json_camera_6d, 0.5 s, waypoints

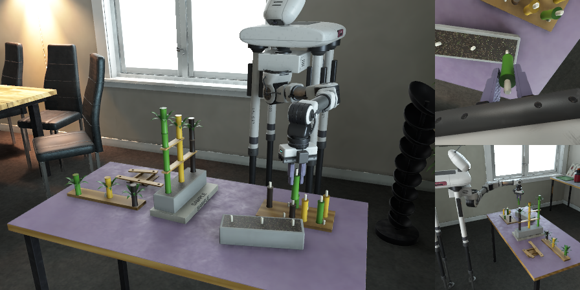R 254 114 1221, 1 94 35, 98 -8 20, 23. Base. Camera 761, -1 -94 -35
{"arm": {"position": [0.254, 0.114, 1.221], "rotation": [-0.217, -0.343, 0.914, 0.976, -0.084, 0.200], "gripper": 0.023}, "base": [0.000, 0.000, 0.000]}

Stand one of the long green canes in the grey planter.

{"arm": {"position": [0.251, 0.118, 1.212], "rotation": [-0.222, -0.334, 0.916, 0.975, -0.088, 0.204], "gripper": 0.000}, "base": [0.000, 0.000, 0.000]}
